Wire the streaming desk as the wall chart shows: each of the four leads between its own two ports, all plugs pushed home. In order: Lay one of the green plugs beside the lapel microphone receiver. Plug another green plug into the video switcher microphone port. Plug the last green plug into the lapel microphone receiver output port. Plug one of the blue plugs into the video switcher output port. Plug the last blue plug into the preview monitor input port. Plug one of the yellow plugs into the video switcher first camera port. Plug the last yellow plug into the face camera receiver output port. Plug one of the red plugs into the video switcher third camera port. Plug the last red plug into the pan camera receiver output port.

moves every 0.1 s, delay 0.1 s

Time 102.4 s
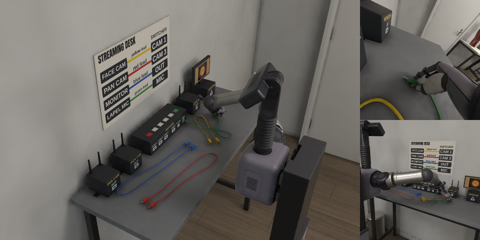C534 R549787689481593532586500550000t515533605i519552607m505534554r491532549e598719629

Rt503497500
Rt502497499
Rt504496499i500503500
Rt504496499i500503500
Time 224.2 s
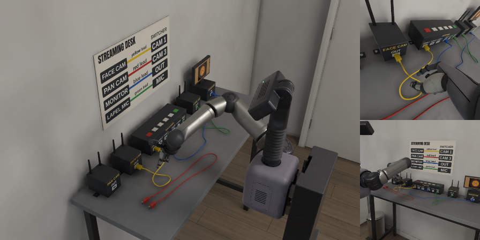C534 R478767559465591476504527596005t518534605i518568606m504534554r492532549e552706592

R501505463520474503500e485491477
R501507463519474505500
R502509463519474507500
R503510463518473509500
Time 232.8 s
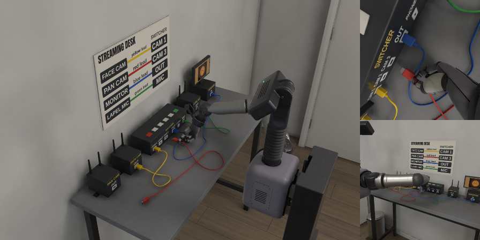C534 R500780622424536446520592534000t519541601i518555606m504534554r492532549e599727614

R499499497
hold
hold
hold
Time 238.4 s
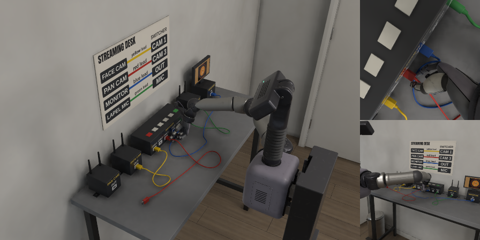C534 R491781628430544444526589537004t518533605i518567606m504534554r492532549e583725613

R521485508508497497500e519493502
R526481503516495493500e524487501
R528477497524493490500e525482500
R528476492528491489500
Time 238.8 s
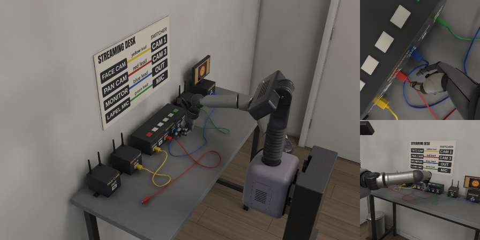C534 R498776630434554447529583548004t518534605i518567606m504534554r492532549e589723613

R523477485529489489500
R517479478528487490500
R506482468525485491500
R496485458523483493500
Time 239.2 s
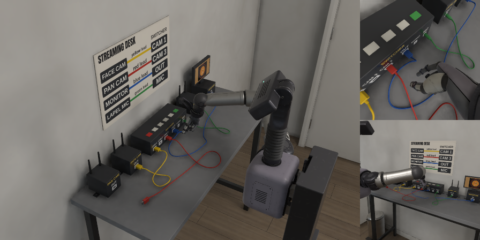C534 R506769626449577462530557577004t518534605i518567606m504534554r492532549e596716612

R486488448520480495500e482483494
R479490442519478496500e474484493
R476493438518477498500
R476497437517477499500
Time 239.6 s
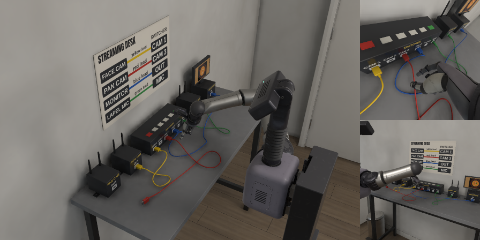C534 R502766608462588472512534593004t518534605i518567606m504534554r492532549e591710610

R476500436517477500500
R476502436517477502500e459484482
R476504436517477503500e458488480
R476506437516477505500
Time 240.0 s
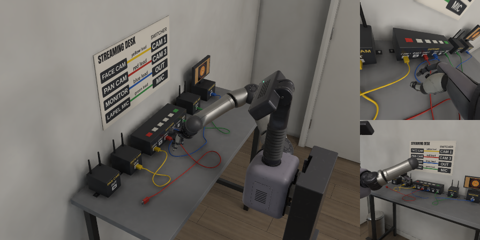C534 R493766587468593483485513598004t518534605i518567606m504534554r492532549e578703605

R477508437516478506500
R477509437515478508500
R478511437515477509500e457500469
R478513438514477510500
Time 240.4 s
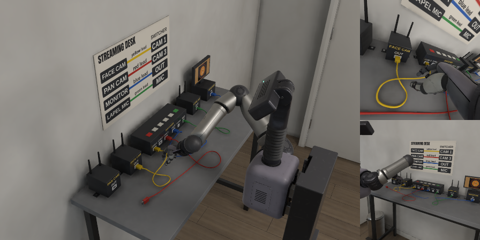C534 R485769565465593492458492591004t518534605i518567606m504534554r492532549e562700596

R479517439513478511500
R479519440512478511500
R479521441511478512500
R480520445510479512500
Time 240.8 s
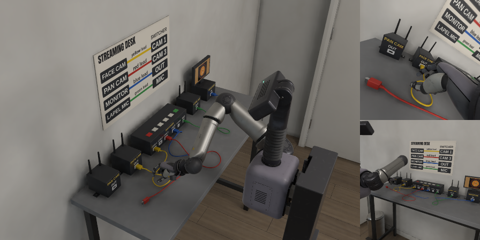C534 R476775544455589496438472573004t518534605i518567606m504534554r492532549e547702584

R487514461507485509500
R494507480
hold
hold
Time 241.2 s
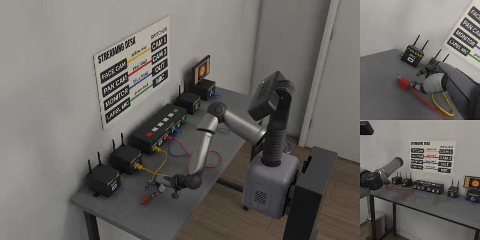C534 R471779532448585495430460560004t518534605i518567606m504534554r492532549e538707574

hold
hold
Rt501509496i500500499
hold
hold
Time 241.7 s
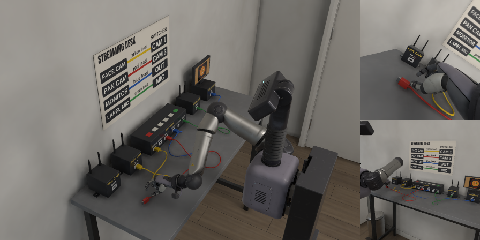C534 R472779532448585495430460560000t518538603i518567605m504534554r492532549e538707574

Rt500502499
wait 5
R500507499
R501515499501499500500
R501519499
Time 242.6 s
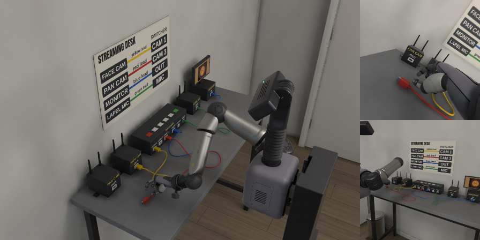C534 R472780532448585495430460560000t519542601i518567605m504534554r492532549e538707573

R500519500
R499515501
R498511501
R499506501
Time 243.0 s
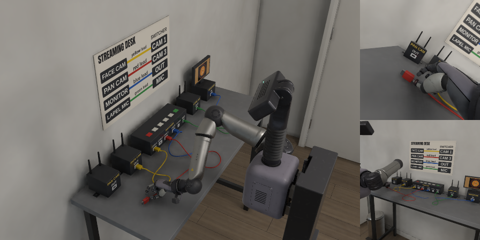C534 R471786532448585496430460559000t519542601i518567605m504534554r492532549e536711572

hold
hold
hold
Ri500496501
hold
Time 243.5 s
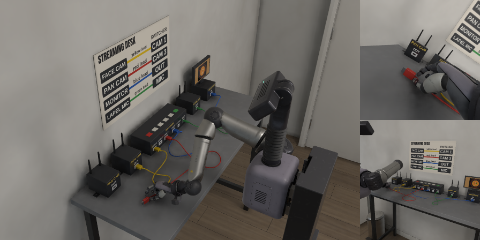C534 R471788533448585495430460559000t519542601i518567605m504534554r492532549e535712572

Ri500496501
Ri500494500
Ri500494500
Ri500493499
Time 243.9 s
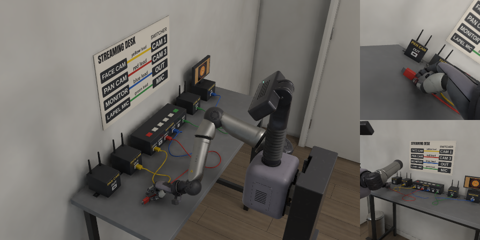C534 R471788533448585495430460559000t519542601i518560606m504534554r492532549e535712572

Ri499494499
Ri499493499
Rt501501500
Rt501503499
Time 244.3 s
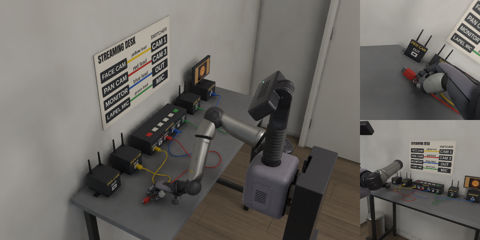C534 R471788533448585495430460559000t518541601i517556606m504534554r492532549e535712572

R500500499t501504499
Rt500505498
Rt500506497
R500498499
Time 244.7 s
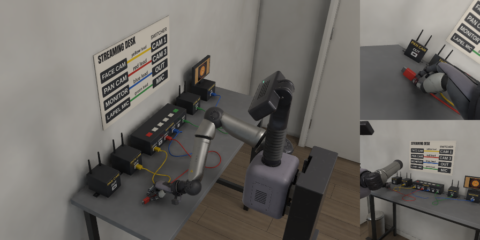C534 R471788532448585495430460559000t518541602i517556606m504534554r492532549e535712572

R500487499499501500500
R499475500498503498500
R495471500495508494500
R492476499491512490500e505491504
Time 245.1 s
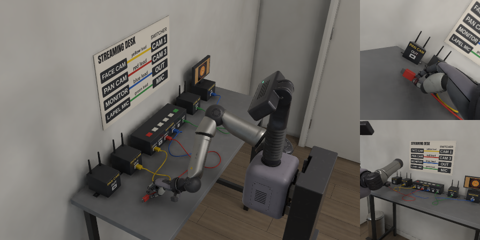C534 R471783533449586495431462561000t518542601i517556606m504534554r492532549e536710573

R489481499488516487500
R488485500486518485500
R488488500484519485500
R489489499483519486500
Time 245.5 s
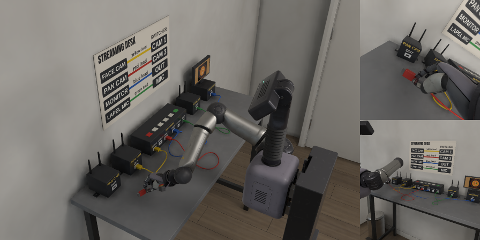C534 R467777533461592491440482578000t518542601i517556606m504534554r492532549e538708573

R489491499483519487500
R489492500482519488500
R489494501481519490500
R489496502481520491500e495515500
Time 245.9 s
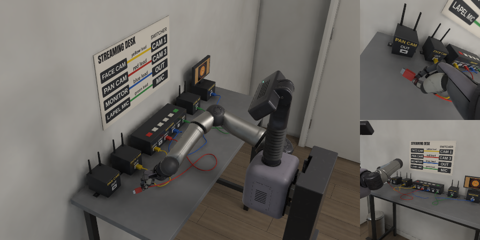C534 R464774532472594479459509591000t518542601i517556606m504534554r492532549e536710572

R489498502480520492500e495517501
R489499501480519494500e496517502
R489499501479519496500
R490500501479519497500
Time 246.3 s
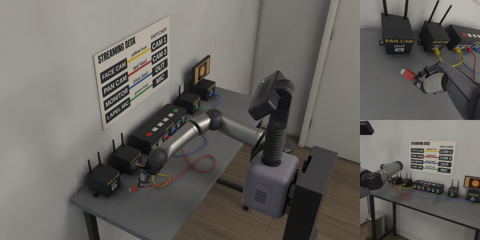C534 R459773532474589462484534592000t518542601i517556606m504534554r492532549e535715573

R491501501479520499500
R491502501479520500500
R491504501479519502500
R491505501479519503500
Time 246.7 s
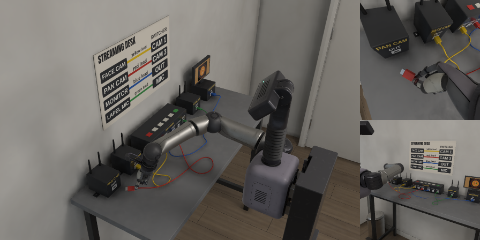C534 R456774533464577448505557582000t518542601i517557606m504534554r492532549e534720574

R492507500479519505500e505518515
R492509500479519506500e506521516
R492511499479519508500
R492511499481519509500
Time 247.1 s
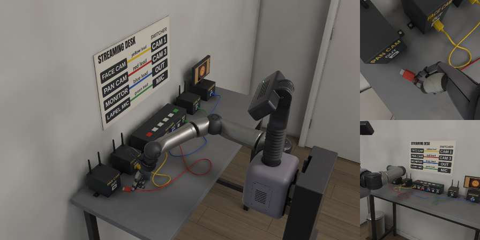C534 R452776533447560441518577561000t518542601i517557606m504534554r492532549e536725579

R494510498484516508500
R496507493488510506500
R497505494491508505500
R497505500492508504500e508575498
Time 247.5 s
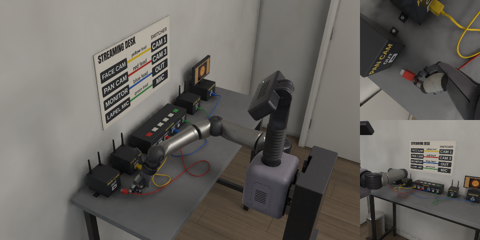C534 R449779531431542441520589541000t518542601i517557606m504534554r492532549e538733584

R497505504493509504500e511592488
R498504508e510567486
R500504506498505501500
hold
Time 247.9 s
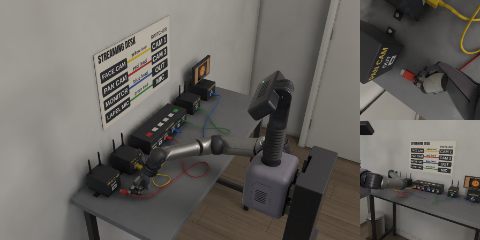C534 R448780533425537444520592534000t518542601i517557606m504534554r492532549e541754581

hold
R500499499
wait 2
R493499503503505497500e492497490
R486499507506508493500e486494480
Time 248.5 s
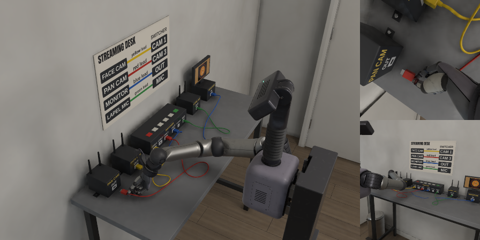C534 R448780533425537445520592534000t518542601i517557606m504534554r492532549e541756580

R483499508506508493500e484491478
R485499507504505495500e487492482
R491499504e493495490
R496499502501501499500e497496496
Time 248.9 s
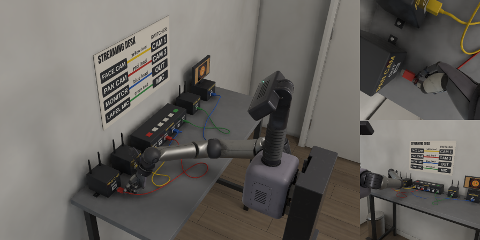C534 R443781536424545453529588537000t518542601i517557606m504534554r492532549e537754574

hold
hold
hold
R499499500499501500500
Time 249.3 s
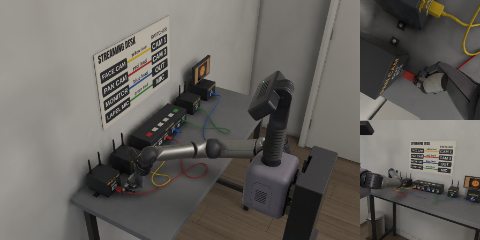C534 R441780536424546454530588537000t518542601i517557606m504534554r492532549e536753573

R497499501499502499500
R496499502
R496499502
R496499502
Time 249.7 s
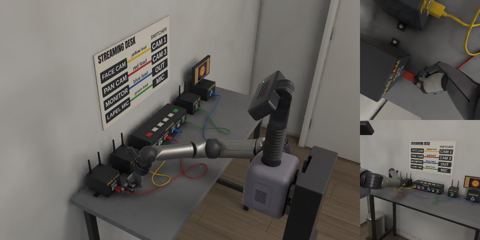C534 R440781537423546455532588536000t518542601i517557606m504534554r492532549e535752572

R495499502
R494499503
R493499504
R493500505
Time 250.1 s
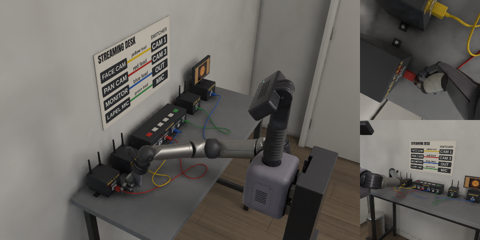C534 R439780537424546455532588536000t517543601i517557606m504534554r492532549e534751571

R492500505t503499501
R491500506t506498501
R491500506
R492500506t506499500
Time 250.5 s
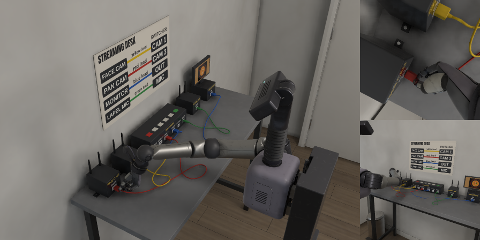C534 R437780538424546455532588536000t517541602i516557606m504534554r492532549e534750570

R495500505t505501500
R497500503
R499500502
R500501500
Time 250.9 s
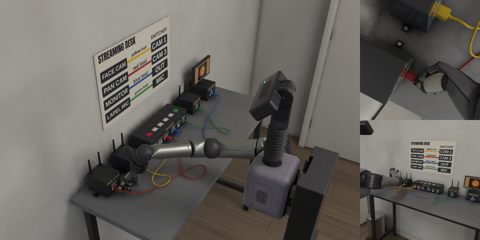C534 R437780538424546455532588536000t517541602i516557606m504534554r492532549e533750569

R502501499
Rt502501499
Rt502502498
Rt502504497
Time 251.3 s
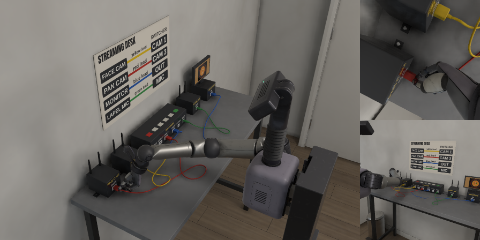C534 R438780538423546455532588536000t518540602i517556606m504534554r492532549e534751571

Rt502505496
Rt502506496
Rt503496501i500506500
Rt502490504
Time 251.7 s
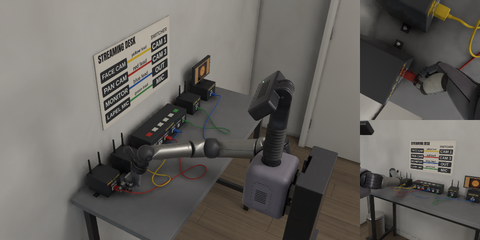C534 R438780538423546455532588536000t519541600i517556606m504534554r492532549e534751571

Rt502488505i499506500
Rt501488504i499507500
Rt498497502i500506500
Rt498503500
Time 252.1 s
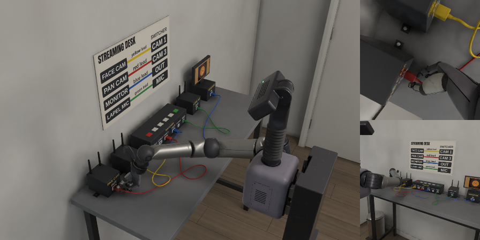C534 R438781539423546455532588536010t520528606i516566606m504534554r492532549e534751571

Rt498506499
R501499499
Ri501500499
Rt499501499
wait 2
